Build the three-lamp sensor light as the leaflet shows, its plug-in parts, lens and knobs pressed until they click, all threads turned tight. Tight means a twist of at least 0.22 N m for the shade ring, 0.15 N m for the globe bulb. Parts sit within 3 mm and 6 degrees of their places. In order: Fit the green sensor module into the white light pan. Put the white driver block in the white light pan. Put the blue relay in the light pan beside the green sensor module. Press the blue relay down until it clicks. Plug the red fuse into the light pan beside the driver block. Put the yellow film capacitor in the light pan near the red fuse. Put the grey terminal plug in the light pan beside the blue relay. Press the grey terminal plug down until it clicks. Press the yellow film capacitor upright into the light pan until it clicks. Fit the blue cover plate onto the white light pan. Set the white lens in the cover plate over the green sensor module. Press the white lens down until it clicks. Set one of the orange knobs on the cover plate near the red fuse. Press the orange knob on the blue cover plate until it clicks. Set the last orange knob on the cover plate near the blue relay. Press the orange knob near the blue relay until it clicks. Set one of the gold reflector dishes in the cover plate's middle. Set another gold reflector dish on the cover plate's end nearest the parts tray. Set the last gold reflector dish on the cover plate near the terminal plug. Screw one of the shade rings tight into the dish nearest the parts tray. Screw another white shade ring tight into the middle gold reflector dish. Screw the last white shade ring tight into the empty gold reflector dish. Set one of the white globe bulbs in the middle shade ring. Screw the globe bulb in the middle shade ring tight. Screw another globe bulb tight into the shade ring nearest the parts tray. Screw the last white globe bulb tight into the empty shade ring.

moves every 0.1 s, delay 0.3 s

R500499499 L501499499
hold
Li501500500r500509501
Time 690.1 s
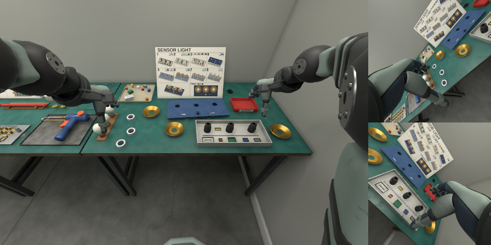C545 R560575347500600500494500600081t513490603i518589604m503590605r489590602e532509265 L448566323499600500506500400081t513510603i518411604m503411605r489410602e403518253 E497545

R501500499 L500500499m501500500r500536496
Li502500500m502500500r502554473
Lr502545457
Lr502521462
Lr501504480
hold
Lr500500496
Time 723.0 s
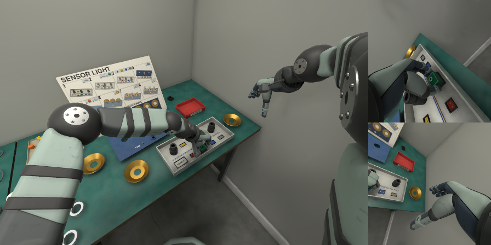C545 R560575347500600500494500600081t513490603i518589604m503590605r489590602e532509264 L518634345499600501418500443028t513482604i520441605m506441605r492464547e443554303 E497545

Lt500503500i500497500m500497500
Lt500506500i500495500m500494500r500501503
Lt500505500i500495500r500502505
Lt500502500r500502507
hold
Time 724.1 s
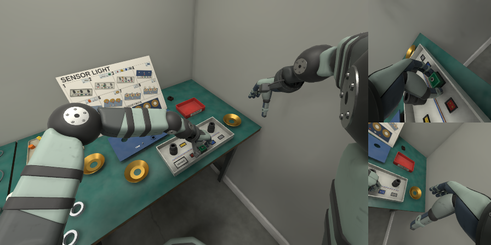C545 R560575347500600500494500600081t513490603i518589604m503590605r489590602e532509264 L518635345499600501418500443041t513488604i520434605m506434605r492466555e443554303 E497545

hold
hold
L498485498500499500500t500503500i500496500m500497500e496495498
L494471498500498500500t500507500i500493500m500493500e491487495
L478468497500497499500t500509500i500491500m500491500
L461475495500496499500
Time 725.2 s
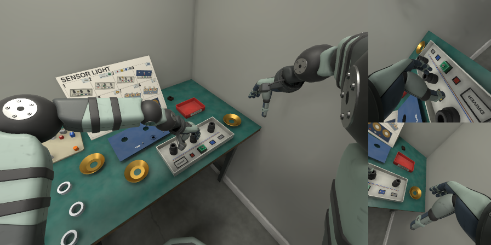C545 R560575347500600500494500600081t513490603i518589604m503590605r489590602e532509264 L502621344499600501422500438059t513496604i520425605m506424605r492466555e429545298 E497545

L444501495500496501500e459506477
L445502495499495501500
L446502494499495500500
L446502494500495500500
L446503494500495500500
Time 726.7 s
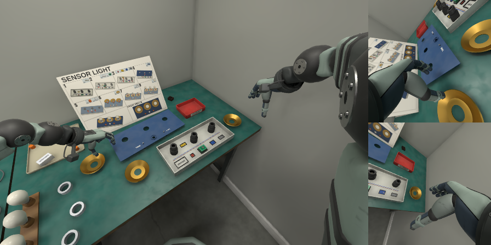C545 R560575347500600500494500600081t513490603i518589604m503590605r489590602e533509265 L418623337500600501440501420060t513497604i520425605m506424605r492466555e378557256 E497545

L447502495500495501500
L446502495500495501500
L446503494500495500500
L447502494500495500500
L448502494500495501500
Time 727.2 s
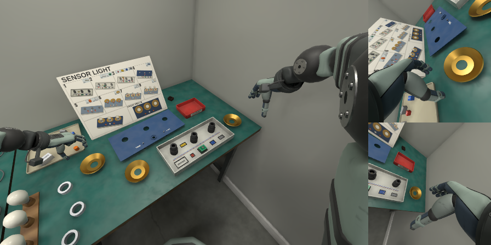C545 R560575347500600500494500600081t513490603i518589604m503590605r489590602e533509265 L386625334500600501448501414060t513497604i520425605m506424605r492466555e374562248 E497545

L451502495500496501500
L461504495500497501500
L472506496500497501500
L486504498
hold
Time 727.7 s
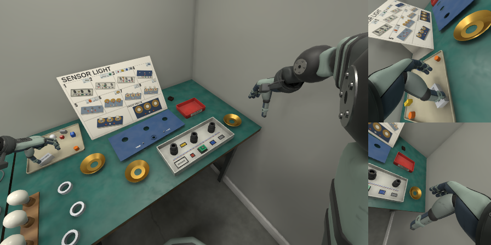C545 R561575347500600500494500600081t513490603i518589604m503590605r489590602e533509265 L361627332500600501455501411060t513497604i520425605m506424605r492466555e375562250 E497545

L501499499
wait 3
L502499498
L503499498
hold
hold
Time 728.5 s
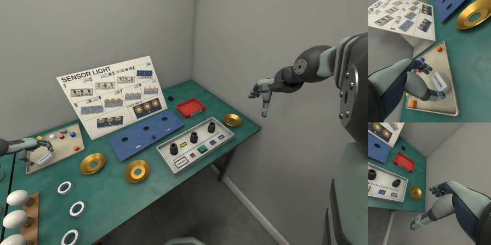C545 R561575347500600500494500600081t513490603i518589604m503590605r489590602e533509265 L353629331500600501457501410060t513497604i520425605m506424605r492466555e376563253 E497545

hold
L501504499499499500500
L501510499
L501511500
L501509499
L501504499
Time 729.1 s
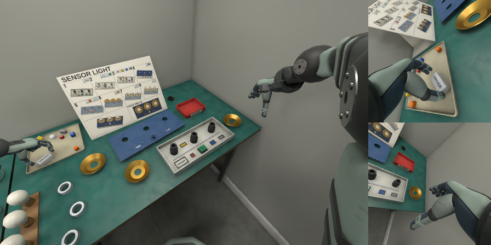C545 R561575347500600500494500600081t513490603i518589604m503590605r489590602e533509265 L353630331500600500458500409060t513497604i520425605m506424605r492466555e376563253 E497545

hold
hold
hold
L501499499
Lt500495500i500504500m499504500
Lt500494500i500506500m499505500
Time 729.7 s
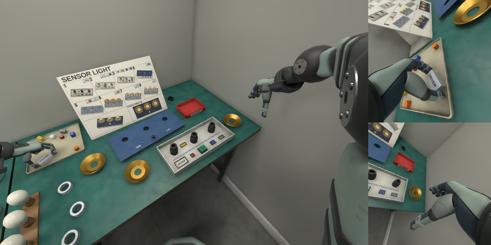C545 R561575347500600500494500600081t513490603i518589604m503590605r489590602e533509265 L353634331500600500458500409060t513497604i520425605m506424605r492466555e375564254 E497545

Lt500494500i500506500m500505500
Lt500495500i500506500m500505500
Lt500495500i500505500m500505500
Lt499500500i500500501m500505500
Lt500497500i500501500m500501500
Lt500489499i499504499m500503499r500500499
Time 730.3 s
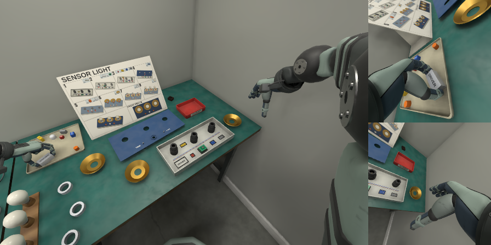C545 R561575347500600500494500600081t513490603i518589604m503590605r489590602e533509265 L353634331500600500458500409047t513491604i520431605m505431605r492466555e375564254 E497545

Lt501482498i499508499m500506498r500500497
Lt501481497i499509499m500508498
L504492499i499510499m500509498
L509480499500502500500r500500498
L522476499500503500500r500500498
L541484498500505500500r500500498e496500485
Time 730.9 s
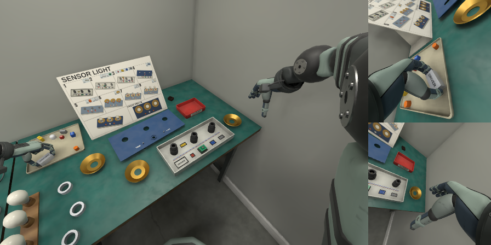C545 R561575347500600500494500600081t513490603i518589604m503590605r489590602e533509265 L353634331500600500458500409045t513489604i520432605m505431605r492466552e376564254 E497545

L553493498500505499500
L556496498500505499500r500500498
L556495499500506500500
L557496498500506500500
L558496498500506500500r500499499
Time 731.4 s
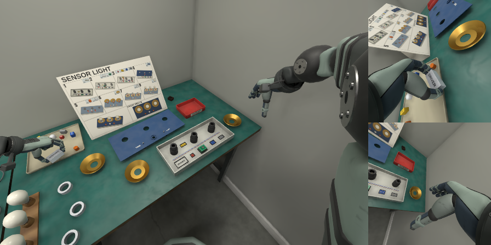C545 R561575347500600500494500600081t513490603i518589604m503590605r489590602e533509265 L371627331500600500452500412045t513489604i520432605m505432605r492466550e374563248 E497545

L556495499500505499500
L556495499500505499500
L556497498500506500500
L557496498500506500500i500510499r500499499
L557496499500506499500
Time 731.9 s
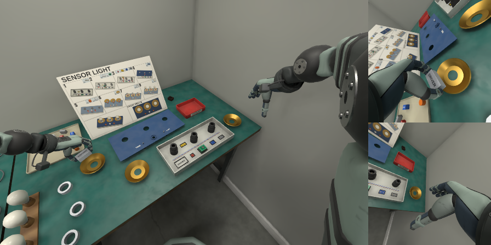C545 R561575347500600500494500600081t513490603i518589604m503590605r489590602e533509265 L400625331500600499443500418045t513489604i520432605m505432605r492465548e374563246 E497545

L557496499500506499500e510488524
L556496498500506500500
L555496498501505500500
L556496499501505499500
L557496498500506499500
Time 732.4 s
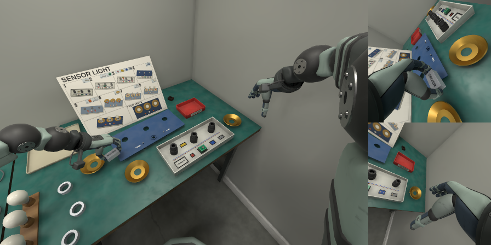C545 R560575347500600500494500600081t513490603i518589604m503590605r489590602e533509265 L430623330500600499435499424045t513489604i520432605m506432605r492464547e377556255 E497545

L557496498500506500500
L557496498500505500500
L556496499500505500500e533490533
L555499498500506500500
L556502498500506499500
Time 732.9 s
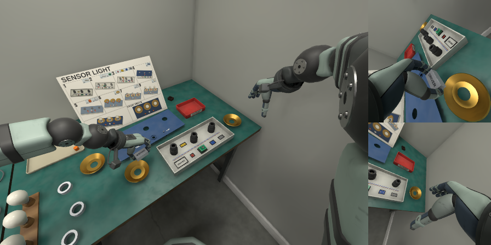C545 R560575347500600500494500600081t513490603i518589604m503590605r489590602e533509265 L459622329500600499427499431045t513489604i520432605m506432605r492464547e389547271 E497545

L553506499501505499500
L549511498501505500500
L537516498500505500500
L520520499
L507518499501502500500t502482497
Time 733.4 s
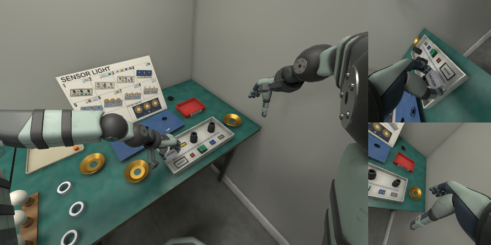C545 R560575347500600500494500600081t513490603i518589604m503590605r489590602e532509264 L487623329500600500421500439045t513489604i520432605m506432605r492464547e408543288 E497545

L501510499
L499502499
hold
hold
hold
